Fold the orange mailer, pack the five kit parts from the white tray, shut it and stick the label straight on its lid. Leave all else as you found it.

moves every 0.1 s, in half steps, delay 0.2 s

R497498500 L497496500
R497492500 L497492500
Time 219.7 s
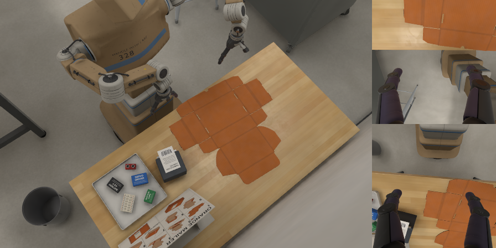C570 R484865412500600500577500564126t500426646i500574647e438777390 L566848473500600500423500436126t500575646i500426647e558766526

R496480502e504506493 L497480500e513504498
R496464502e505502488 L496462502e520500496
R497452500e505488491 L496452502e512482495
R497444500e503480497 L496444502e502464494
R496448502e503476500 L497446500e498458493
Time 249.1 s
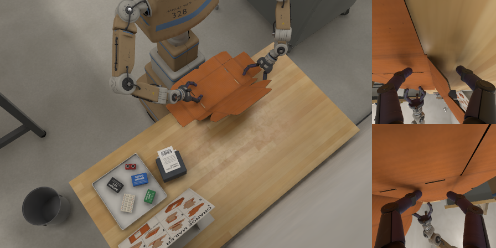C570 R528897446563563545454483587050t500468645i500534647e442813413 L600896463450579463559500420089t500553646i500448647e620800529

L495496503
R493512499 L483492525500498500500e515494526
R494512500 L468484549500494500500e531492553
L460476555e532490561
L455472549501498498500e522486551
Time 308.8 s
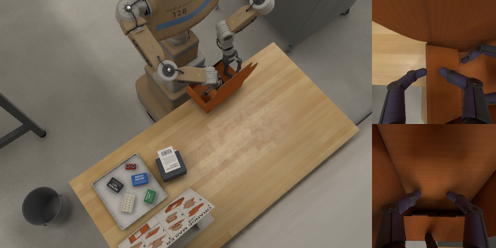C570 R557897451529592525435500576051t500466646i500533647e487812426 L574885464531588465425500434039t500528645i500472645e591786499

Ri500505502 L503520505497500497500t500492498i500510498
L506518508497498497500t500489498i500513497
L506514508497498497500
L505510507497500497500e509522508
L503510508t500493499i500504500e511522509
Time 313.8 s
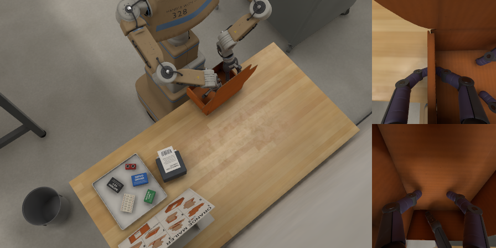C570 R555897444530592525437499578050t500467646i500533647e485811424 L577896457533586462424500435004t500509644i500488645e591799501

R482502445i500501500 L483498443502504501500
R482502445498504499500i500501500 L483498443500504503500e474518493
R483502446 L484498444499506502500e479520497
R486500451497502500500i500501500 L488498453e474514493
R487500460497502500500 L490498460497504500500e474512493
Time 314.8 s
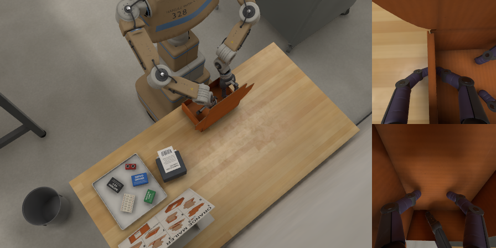C570 R550897424532592523441500581051t500466646i500533646e480808420 L572896437530586460420500439005t500510645i500489645e581803498

Lt500497499i500507498
Li500506498
Rt500499501 Lt500499500i500502500
Lt500501500i500499500
Ri500501501 Lt500503500i500497500
Lt500505500i500495500
Lt500508500i500493500
Ri500500501 L503498503t500507501
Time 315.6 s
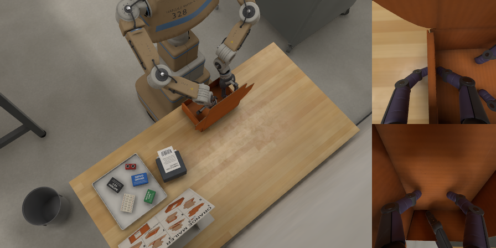C570 R550897424532592523441500581051t500466646i500533646e480808420 L572896437530587460420500439011t500513645i500486646e581803498

hold
hold
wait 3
L502498504
hold
hold
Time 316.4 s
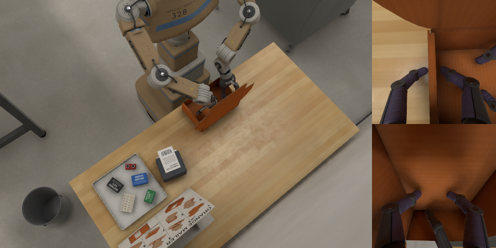C570 R550897424532592523441500581051t500466646i500533647e481808420 L572897437530587460420500439024t500520646i500480646e581803498

hold
R488460508 L498484509503500503500t500508500i500492500
R475420513496498502500 L493472515506502505500
R461404514 L483458525502504513500t500507500
R449410517t500495500i500505500 L478448534498506517500
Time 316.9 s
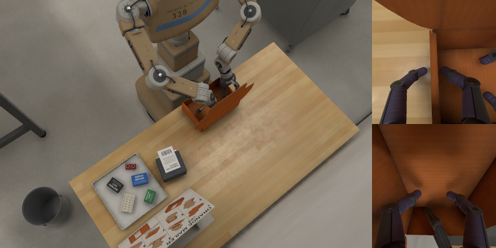C570 R547887426531592522441501580051t500466646i500534647e476805416 L571893439527588462420499440036t500527646i500474646e583801498

R440418514t500490500i500509499 L481438534498508517500
R434426512497500503500 L484434528500506516500
R420440507492500503500e435462478 L486432522503504515500
R408454506489500504500i500503500 L490434523504500517500t500507500i500494500
R402460503486502504500 L509452539505474522500t500515500i500485500
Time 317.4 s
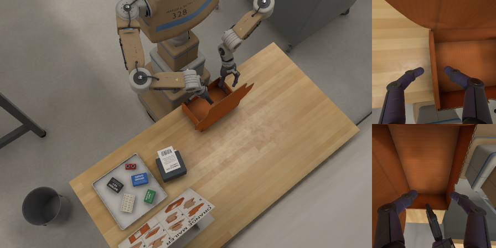C570 R529868427531594517442505581069t500457646i500542646e458795408 L566876446512591460418486444040t500529646i500472646e596791502

R411464502486502504500e430466493 L529472552508448528500
R445476503 L539482559510436532500
R479490503 L542482562508432533500e553490546
L541482559508432533500e549482547
L540482561510432535500e551490557
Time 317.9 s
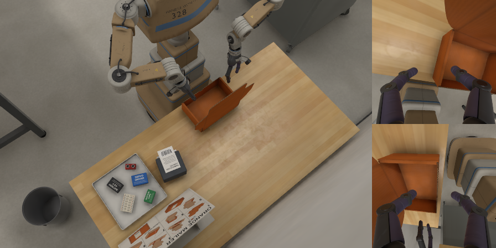C570 R514863427530595509443510581070t500456646i500543647e444789406 L573870459505595468455474415069t500543646i500458646e609787512

L539482562510432535500e553498567
L539484562510434532500e549498569
L540482564510434532500e545502576
L539482559510434532500
L540482561508432533500
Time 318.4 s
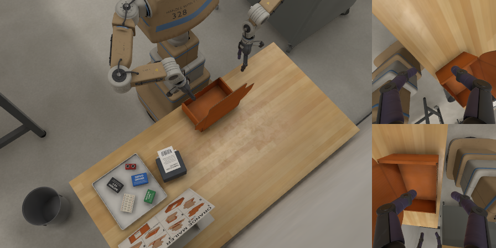C570 R514863427529595510442509581070t500456646i500543647e444789406 L584865476491596475528479407069t500543646i500457646e623786530

L537484558508438531500
L521488537504462520500
L507496514
hold
hold
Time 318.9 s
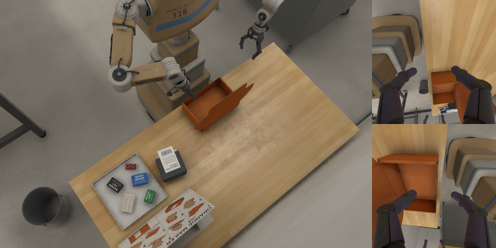C570 R514863428529595510442509581070t500456646i500543647e444789406 L591863486483595474563490423069t500543646i500457646e629787548

hold
hold
hold
L497496500
hold
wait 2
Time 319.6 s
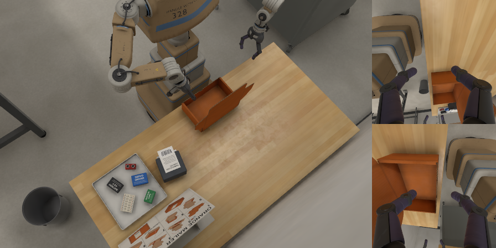C570 R514863427529595510442509581070t500456646i500543647e444789406 L590863486483595475563491423069t500543646i500457646e629786548

L497498503 B499499503
B498494510
B496488521
B494481532
B493476542
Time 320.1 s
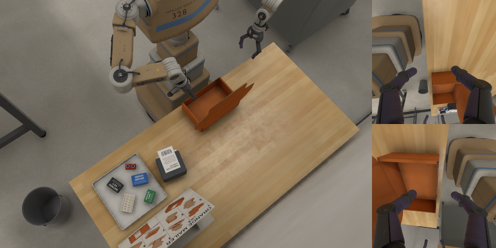C570 R515863427529595511440509579070t500456646i500543647e445789403 L589863488484595474565491425069t500543646i500457646e626787552

B491470553
B489465561
B488461568
B488458573
B488456576
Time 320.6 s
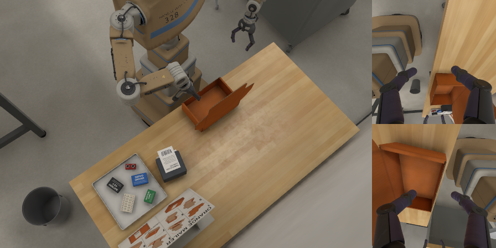C570 R519863425526595517423509563070t500456646i500543647e455789388 L577863502490595471581490442069t500543646i500457646e602787570

B487454580
B487455579
B488456576
B488456575
B489461568
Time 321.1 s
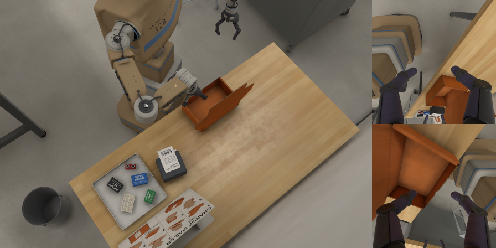C570 R524863424519595524408509538070t500456646i500543647e474789370 L558863514499595469594490468069t500543646i500457646e562787586

B490464563
B491469554
B491474546
B493480535
B496486524
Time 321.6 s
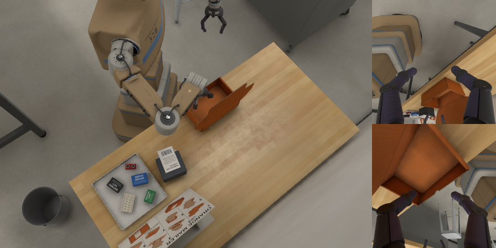C570 R529863424514595527402509518070t500456646i500543647e492789360 L543863519506595470599490488069t500543646i500457646e529787591

B498492514
hold
hold
hold
hold
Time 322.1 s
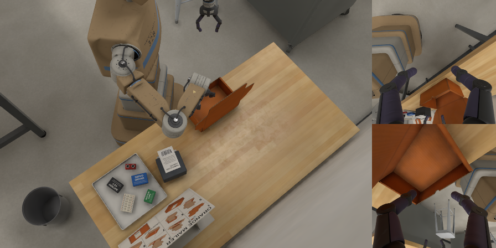C570 R530863424513595528402509515070t500456646i500543647e496789359 L540863520506595470599491491069t500543646i500457646e522787591

hold
hold
hold
B499503495
B498510482
B497519464
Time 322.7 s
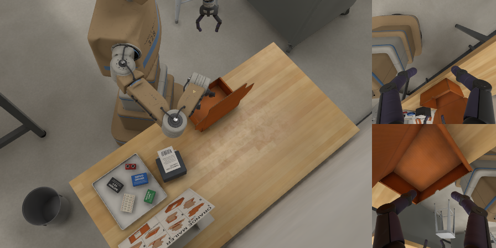C570 R530863424513595528402509515070t500456646i500543647e495789359 L540863520506595470599490491069t500543646i500457646e523787591

B496526450
B495530444
B495530445
B496525454
B497517469
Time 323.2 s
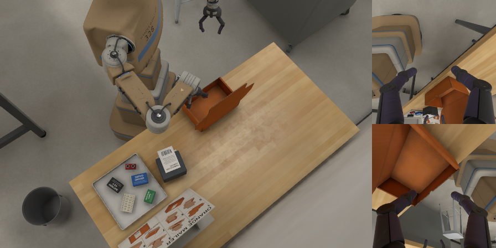C570 R518863425518595525406510532070t500456646i500543647e473789366 L545863517501595469596490474069t500543646i500457646e541787590

hold
hold
hold
hold
hold
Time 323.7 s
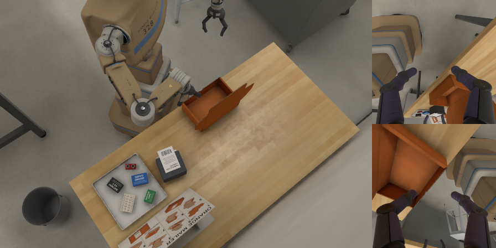C570 R514863425519595524408509537070t500456646i500543647e467789369 L547863515499595469594491468069t500543646i500457646e547787589

R473498458502530501500
R447498415504560501500
R435498397504570501500
R434500396503570503500
R438500397503570503500
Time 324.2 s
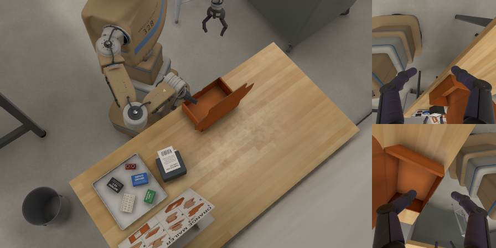C570 R508863413525595519422508562070t500456646i500543647e450789362 L547863516499595469594491468069t500543646i500457646e546787589

R440500398503570503500
R439502400503570503500
R440502401503568503500
R440502401504570501500
R440502398504570501500
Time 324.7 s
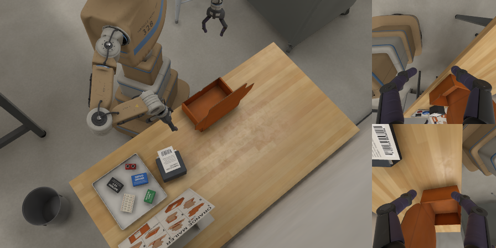C570 R491864384531595504477504597070t500456646i500543647e421785360 L547863516499595469594491468069t500543646i500457646e546787589

R440504398503570503500
R441504399503570503500
R440504401503570503500
R440504398503570503500
R441506399502570504500
